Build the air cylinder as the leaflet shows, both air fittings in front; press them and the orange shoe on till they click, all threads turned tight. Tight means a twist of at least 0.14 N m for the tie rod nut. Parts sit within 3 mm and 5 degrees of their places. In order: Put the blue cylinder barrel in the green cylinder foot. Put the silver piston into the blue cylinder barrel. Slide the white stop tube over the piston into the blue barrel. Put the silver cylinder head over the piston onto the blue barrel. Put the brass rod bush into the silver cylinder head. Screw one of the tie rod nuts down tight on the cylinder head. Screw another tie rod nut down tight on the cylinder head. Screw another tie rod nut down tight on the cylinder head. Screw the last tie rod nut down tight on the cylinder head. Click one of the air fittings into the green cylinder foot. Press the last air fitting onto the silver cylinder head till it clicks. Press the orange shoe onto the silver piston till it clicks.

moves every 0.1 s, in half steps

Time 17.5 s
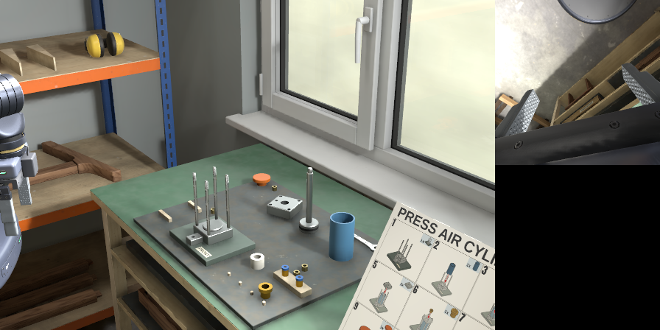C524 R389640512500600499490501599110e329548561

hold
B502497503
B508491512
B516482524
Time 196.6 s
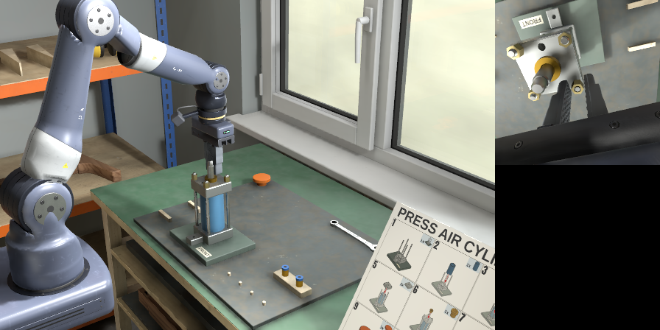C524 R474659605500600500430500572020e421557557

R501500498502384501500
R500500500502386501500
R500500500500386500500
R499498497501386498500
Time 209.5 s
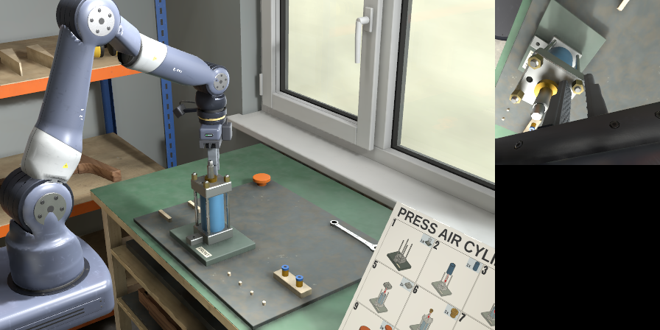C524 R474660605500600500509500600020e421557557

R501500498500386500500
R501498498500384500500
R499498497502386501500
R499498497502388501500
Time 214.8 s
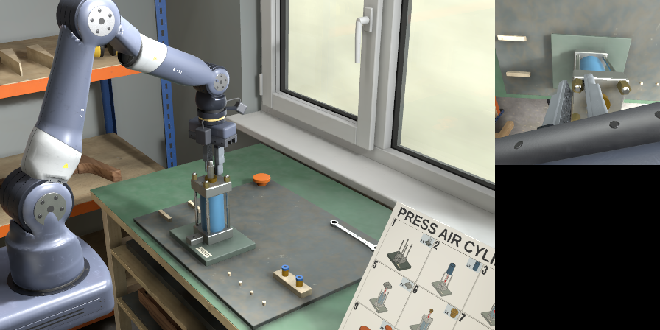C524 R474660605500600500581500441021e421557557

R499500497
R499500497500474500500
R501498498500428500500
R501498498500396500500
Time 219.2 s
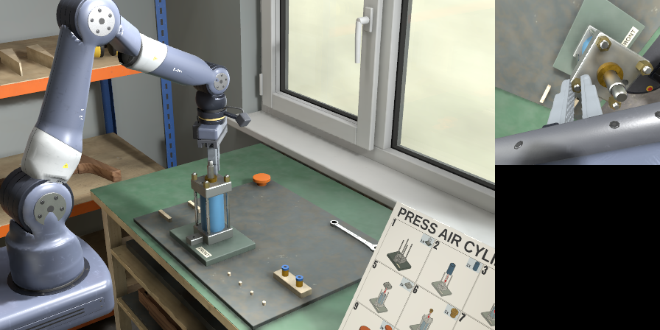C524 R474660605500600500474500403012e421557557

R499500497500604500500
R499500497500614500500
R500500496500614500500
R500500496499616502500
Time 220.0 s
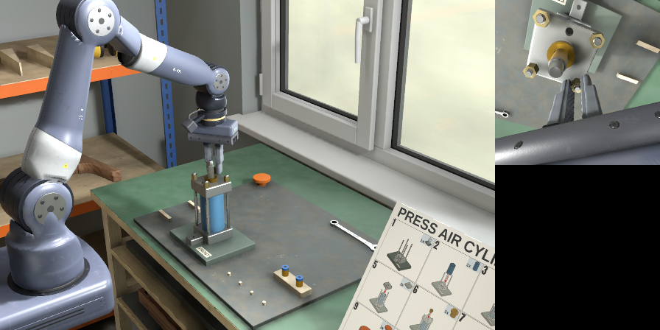C524 R475660605501600500409500542012e421557557

R498500495499616502500
R497500497499616502500
R497500497499616502500
R497500497499616502500
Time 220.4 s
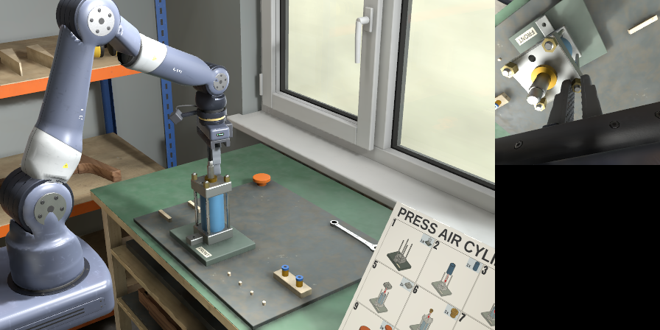C524 R475660605501600500475500597012e421557557

R497500497499616502500
R497500497501616503500
R497500497501608503500
R497500497499592502500
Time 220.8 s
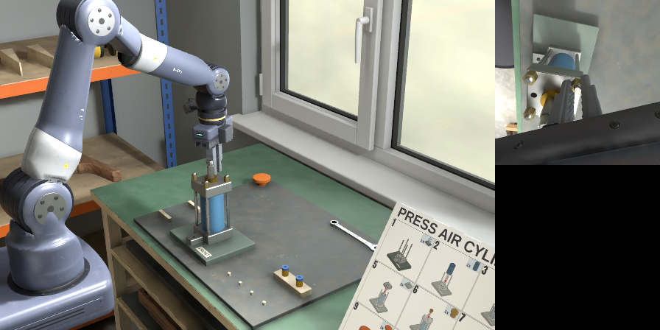C524 R475660605501600500555500584012e421557557

R497500497499574502500
R497500497499554502500
R497500497499536502500
hold
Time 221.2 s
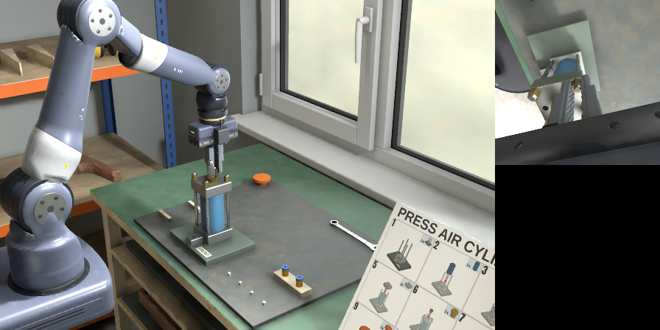C524 R475660605500600500580500560012e421557558

hold
R497500497502502501500
hold
hold
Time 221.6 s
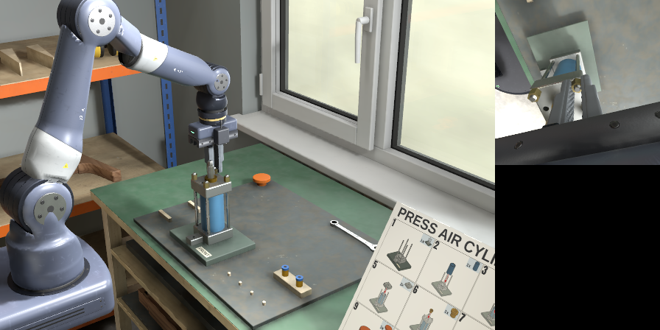C524 R475660605500600500580500559012e421557557

R497500497500524500500
R497500497500542500500
R497500497500532500500
hold
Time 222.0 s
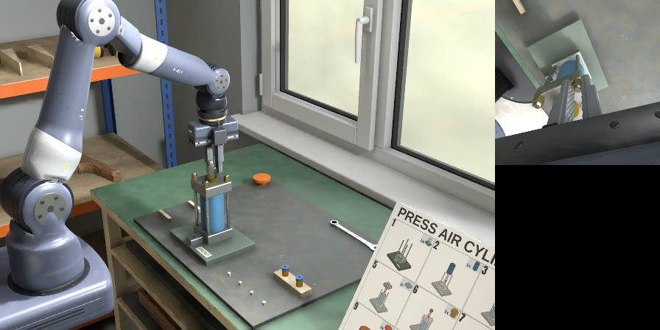C524 R474660605500600500590500543012e421557557

hold
R497500497499502502512
hold
hold
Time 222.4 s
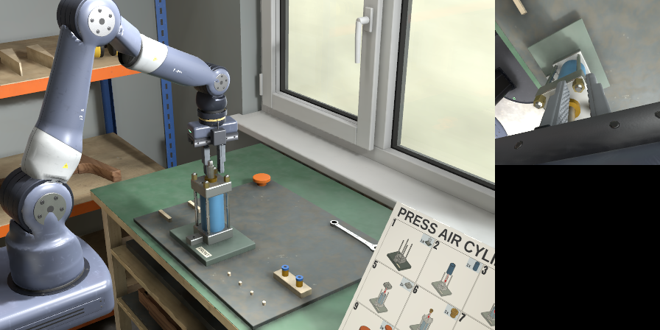C524 R474660605500600500591500542024e421557557

R500498500
hold
hold
R499496497
R499480497
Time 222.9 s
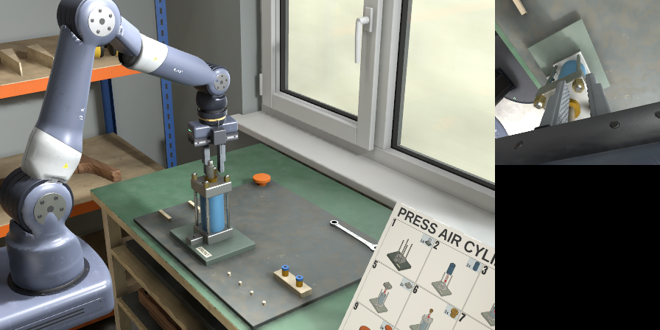C524 R474660605499600500591500542024e421557557

R499464497501498498500
R492450493500484500500
R482446486500468500500
R468464477500446500500
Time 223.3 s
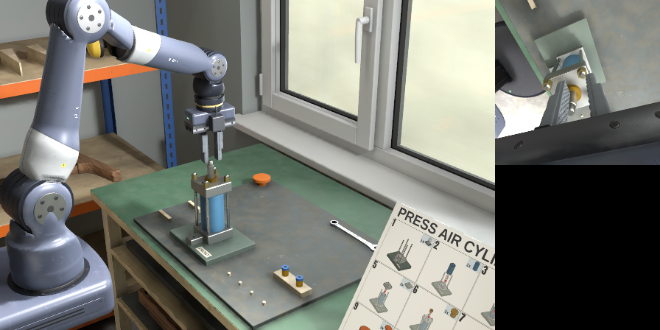C524 R472650603500600500585500553024e416554553

R458490471500430500500
R460506472500428500500
R466514476500438500500
R479524483500464500500
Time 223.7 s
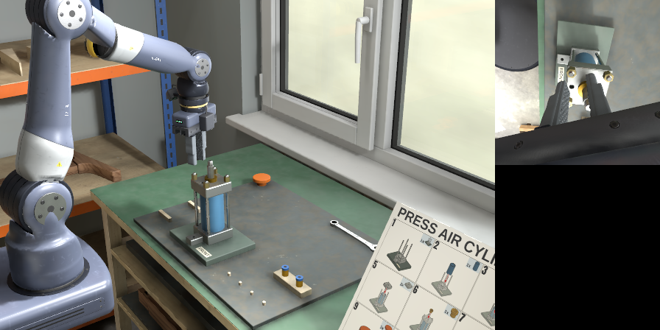C524 R464651598500600500549500587024e410552548

R490532492
R497522497
hold
hold
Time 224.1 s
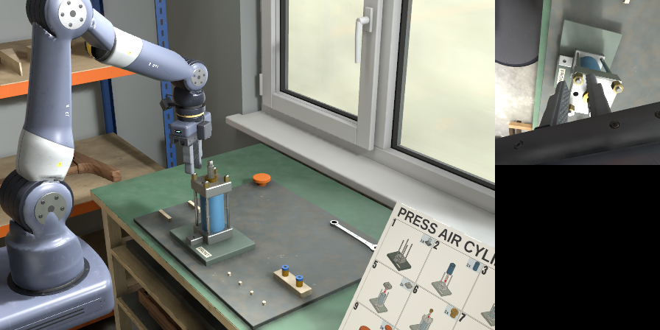C524 R462655597500600500544500590024e410552549

hold
hold
R500500500
R502502501
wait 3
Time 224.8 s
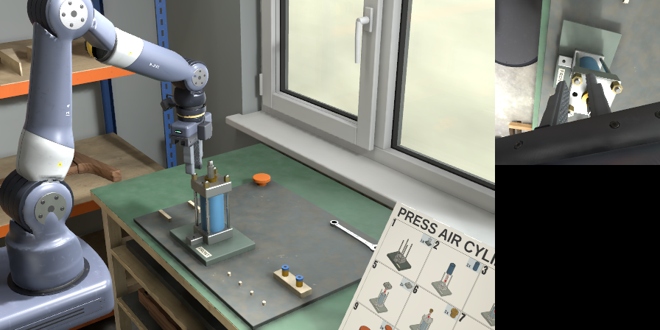C524 R463655597500600500544500590024e411552549

R501504498500510500500
R501510498500520500500
R501520498500514500500
R501524498500506500500
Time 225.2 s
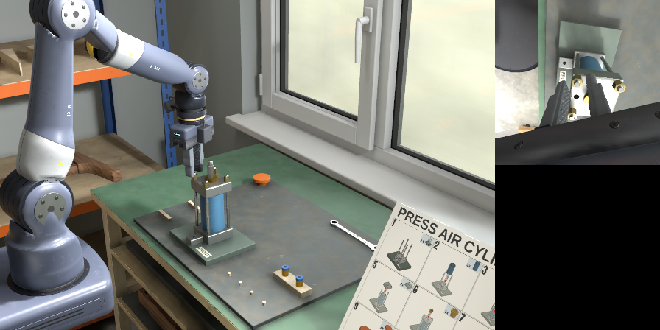C524 R463658597500600500552500585024e412552550

R501516498
hold
hold
hold
R498498499502500501476
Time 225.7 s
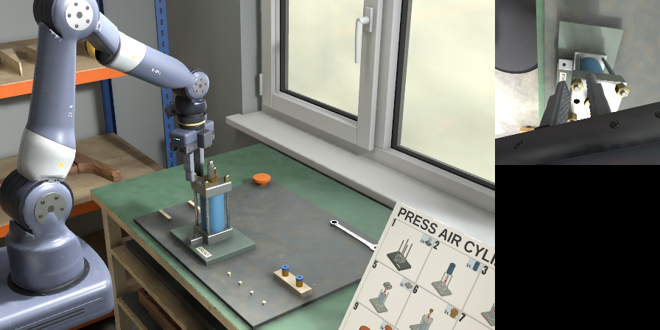C524 R463660597500600500553500585024e413553551

hold
R501500498
hold
hold
R501500498
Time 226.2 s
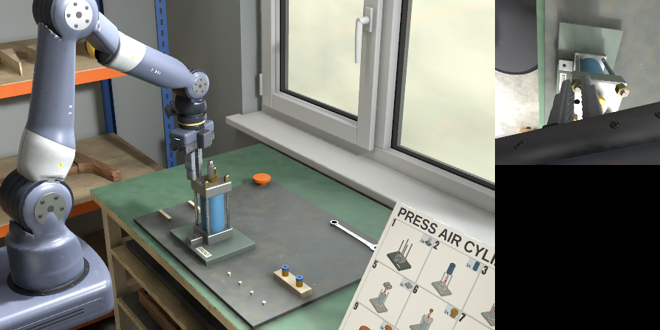C524 R463660597500600500553500585012e412553551

R501500498498516499500
R501500498498548499500
R501500498500554500500
R501500498500530500500
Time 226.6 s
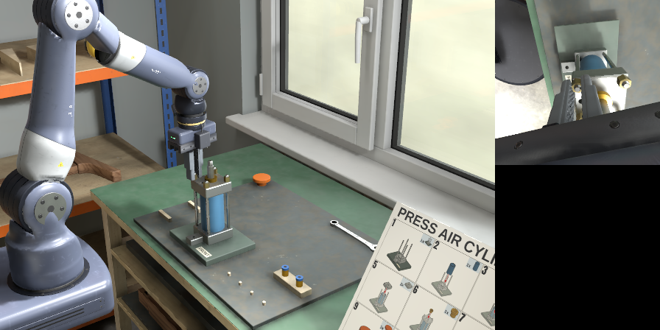C524 R463660597500600500572500569012e412553551

hold
hold
R501500498500502500526
hold
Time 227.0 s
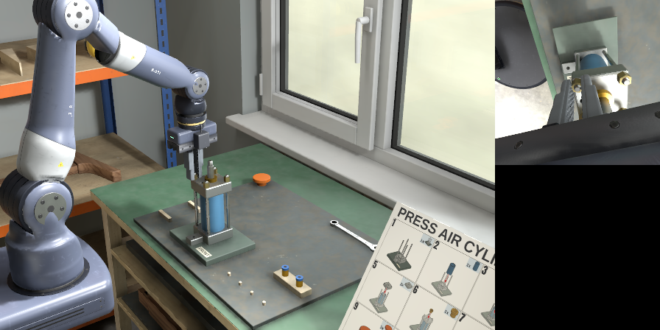C524 R463660597500600500575500566012e412553551

hold
hold
hold
hold
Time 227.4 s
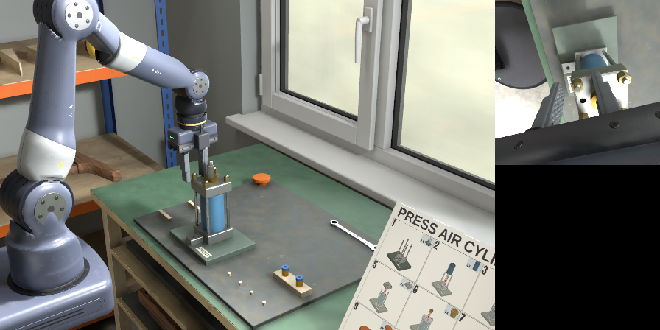C524 R463660597500600500575500566038e413553551

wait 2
R500494500
R500478500
R501456498
R505428491
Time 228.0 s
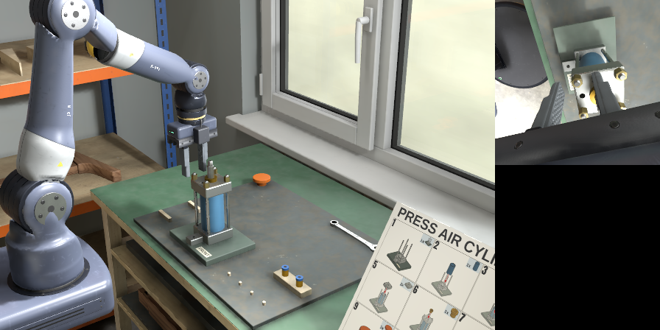C524 R463655597500600500575500566038e411552549

R517412483
R543434461493502495500
R565470442487504489500
R576506431483504487500
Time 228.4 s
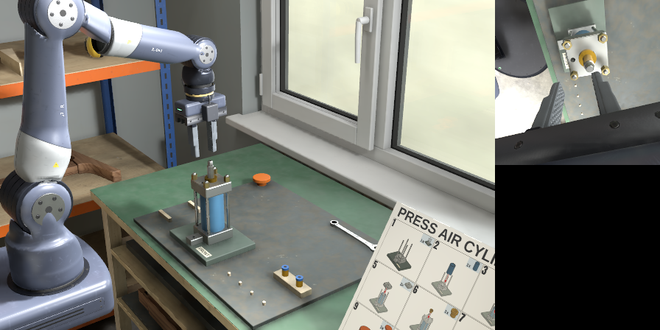C524 R472642589504600495577500564038e408551544

R577530429483502487500
R576542431485502488500
R576546431486504486500
R576546431485504488500
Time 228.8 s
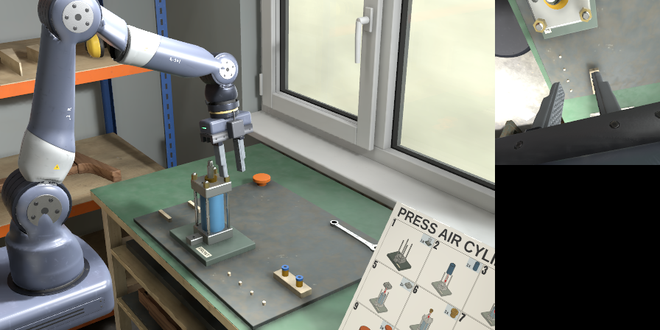C524 R488649574513598484578500562038e417553546

R575544433485502488500
R575544433485502488500
R574546430485504488500
R574546430485504488500
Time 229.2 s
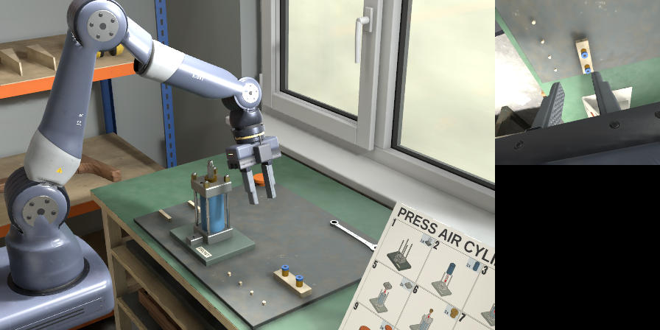C524 R505659559520594473580501560038e429558547

R569542439485502488500
R546542458490500492500
R521540478496500494500
R505524491
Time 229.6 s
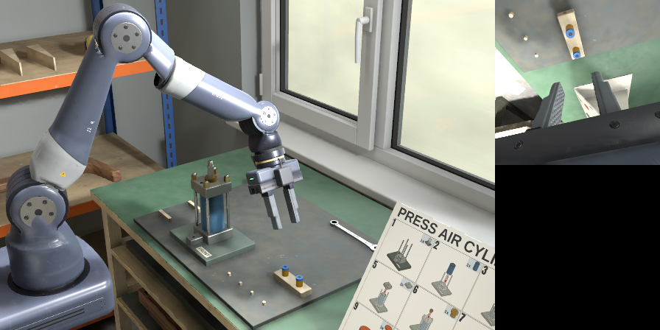C524 R515668550525591466581500559038e438563548

R501508498
hold
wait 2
R498500499
R498508499e500510500
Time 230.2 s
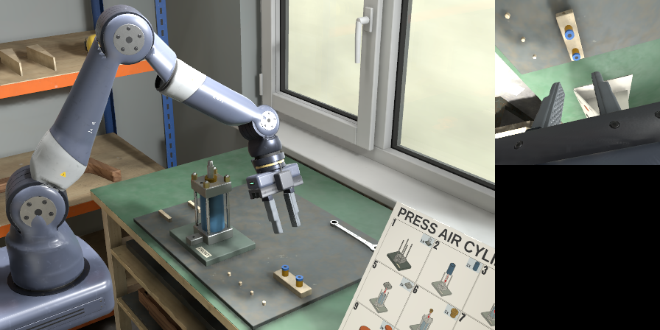C524 R516669550525591466581500559038e439563548

R498524499e500526500
R498538499e502540501
R500548500e504544501
R500552500e507546503
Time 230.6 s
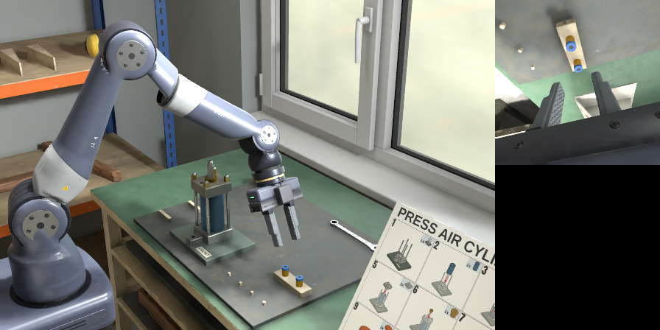C524 R516679550525591466580500559038e439571548

R499544497e504542501
R499536497e500538500
R498534499e498538499
R498530499e496538499
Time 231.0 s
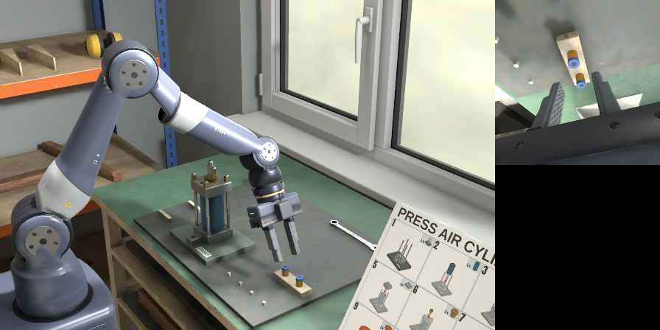C524 R516687550525591466581500559038e440580548

R498518499e494530498
hold
hold
hold
